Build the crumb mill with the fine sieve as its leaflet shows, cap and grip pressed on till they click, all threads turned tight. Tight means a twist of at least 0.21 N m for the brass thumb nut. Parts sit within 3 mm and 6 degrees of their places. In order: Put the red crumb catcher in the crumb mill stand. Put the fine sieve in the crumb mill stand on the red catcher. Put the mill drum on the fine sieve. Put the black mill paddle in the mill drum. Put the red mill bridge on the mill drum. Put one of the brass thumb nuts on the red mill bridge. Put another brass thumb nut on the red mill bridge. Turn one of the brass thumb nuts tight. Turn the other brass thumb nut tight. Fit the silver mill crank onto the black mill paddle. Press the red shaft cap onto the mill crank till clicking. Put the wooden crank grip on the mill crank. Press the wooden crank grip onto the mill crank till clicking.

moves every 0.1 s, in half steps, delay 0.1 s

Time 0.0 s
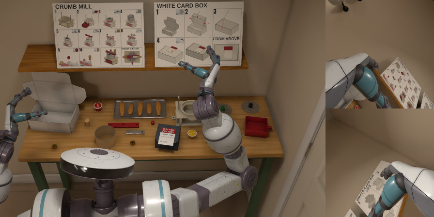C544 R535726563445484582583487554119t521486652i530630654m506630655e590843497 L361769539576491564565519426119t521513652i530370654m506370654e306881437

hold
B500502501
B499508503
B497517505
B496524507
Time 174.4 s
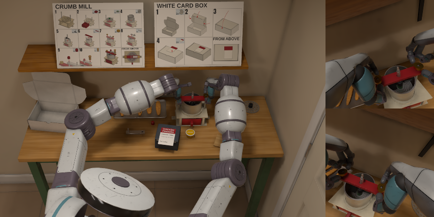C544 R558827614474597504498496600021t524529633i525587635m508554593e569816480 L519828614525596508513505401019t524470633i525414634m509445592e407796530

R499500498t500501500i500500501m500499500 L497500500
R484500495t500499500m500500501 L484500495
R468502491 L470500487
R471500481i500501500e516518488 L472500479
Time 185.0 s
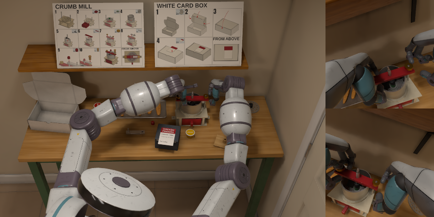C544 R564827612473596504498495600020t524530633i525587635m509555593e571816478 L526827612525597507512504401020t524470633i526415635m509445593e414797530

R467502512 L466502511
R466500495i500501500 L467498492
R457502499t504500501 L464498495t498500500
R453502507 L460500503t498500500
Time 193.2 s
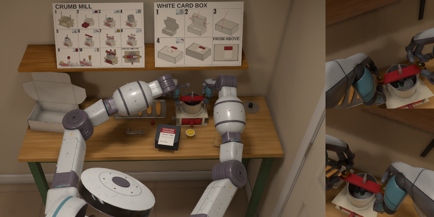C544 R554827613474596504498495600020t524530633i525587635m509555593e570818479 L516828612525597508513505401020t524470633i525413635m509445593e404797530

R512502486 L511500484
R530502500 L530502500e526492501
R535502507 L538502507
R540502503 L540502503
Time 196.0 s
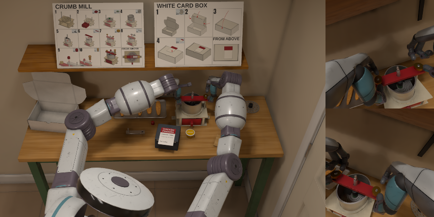C544 R560827617474596503498496600020t520530633i525585635m509555593e565811482 L519828614525597507513504401020t524470633i526414635m509445593e408797530

R454502505t506500501
R448502507
R456502495t512500501
R471504484t516500501
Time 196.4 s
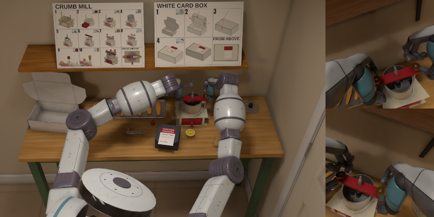C544 R557827616474596504498495600020t513530632i525587635m509555593e566814482 L520828613525597508512505401020t524470633i526414635m509445593e408797530

R509506486
R537502490t500500499e520494490
R534500495t497500500
Rt496500500
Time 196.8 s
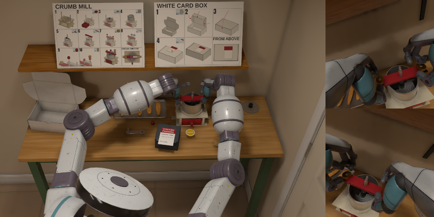C544 R555827614474597504498496600020t529530633i525587635m509555593e569817480 L518828614525596507513504401020t524470633i526414635m509445593e407797530

hold
hold
hold
hold
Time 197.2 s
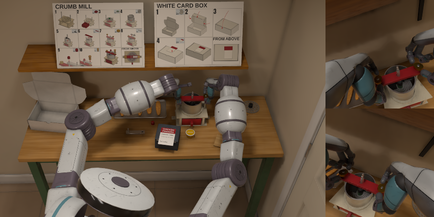C544 R557827614474596504498496600020t525530633i525587635m509555593e570816480 L519828614525597507513504401020t524470633i526414635m509445593e408797530

hold
R502500499
hold
hold
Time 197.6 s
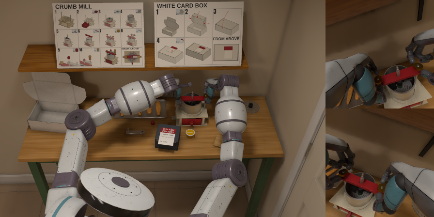C544 R558827613474597504498495600020t525530633i525587635m509555593e570816479 L519828614525597507513504401020t524470633i526414635m509445593e408797530

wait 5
R498500501
hold
hold
hold
R501500502497488500500 L500500500497484500500
R501500502493476500500 L500500500494470499500e529486499
R500498503496472501500 L502500499494466499500
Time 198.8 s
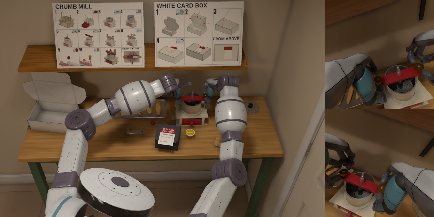C544 R558827614474597502495496600020t525530633i525587635m509555593e569815480 L519828614525596508517503402020t524470633i526414635m509445593e409797530

R500498503500474500500 L499500498498464501500
R500500500500484500500 L502500499501464502500
L502500499501468502500
L502500499501480502500
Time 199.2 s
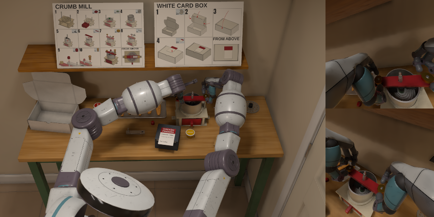C544 R557827614474596496477498597020t525530633i525587635m509555593e561806485 L519828614524596512542501409020t524470633i526414635m509445593e416795530

hold
hold
hold
hold
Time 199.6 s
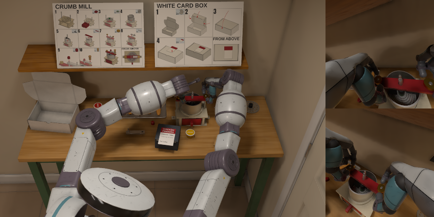C544 R558827614474596495477498597020t525530633i525587635m509555593e561805485 L519828614522596515550502414020t524470633i526414635m509445593e420795530

hold
L500502500
hold
hold
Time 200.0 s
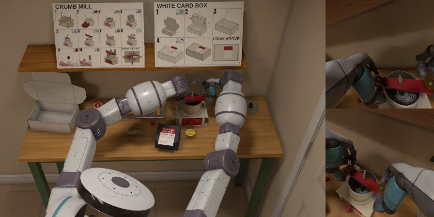C544 R558827614474596496477498597020t525530633i525587635m509555593e561805485 L519828614522597515550502413020t524470633i526414635m509445593e420795530

hold
R498498501t499503500i500497500 L497500500t500496500i500503500
Rt499507500i500493500 Lt500493500i500507501
Rt500510500i501490500 Lt501490500i501510501
Rt500500499i500499500m500500499 Lt500500499i500501499
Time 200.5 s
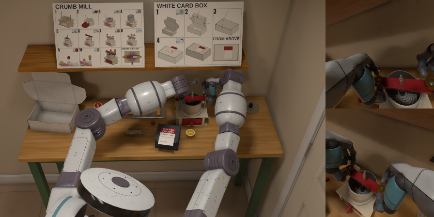C544 R557827614474596496477498597016t524533633i525584635m509555593e561805485 L518828614522597515550502413016t524467633i525416635m509445593e419795530

Rt501504498i501497498m500500497 Lt501495498i501504497m500500498
Rt502511495i502491494m500499496 L500502503497500500500t501489494i502510493m500501496
Rt502517493i503485492m500499496 Lt502482492i503517492
R498500501i502488494m500500496 L500500500500500500500t502484493i503514494m500500496
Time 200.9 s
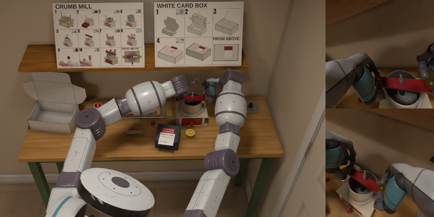C544 R557827614474596496477498597011t525536632i527579634m509554591e561805485 L518828614522597514550501413009t524463632i526421634m509446591e419795530

Rt501518493i502485494m500500496 Lt502483493i503516493m500500496
R498498501499498498500m500500496 Lm500500496
Rm500500496 Lt502483492i503517492m500500496
Rm500500496 Lm500500496
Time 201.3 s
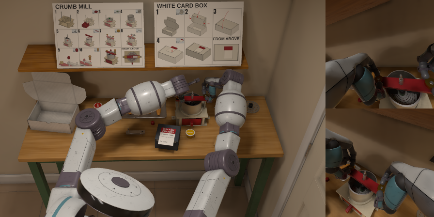C544 R557827613474597496477498597009t525537633i526578634m509554586e561805485 L518828613522597514550502413008t524462633i527421634m509446586e419795530

hold
Ri503485493m500500496 Li502517492m500500496
hold
hold
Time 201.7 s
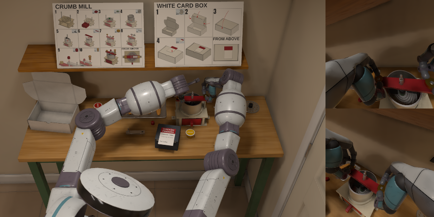C544 R557827613475597495477498597009t525537633i526578634m509554582e561805485 L518828613522597514550502414008t525462633i528421634m509446582e419795530

Rm500502498 L500500503500514500500m500498498
L500500503499528498500e464500502
L500500503499534498500
L501500504499534498500
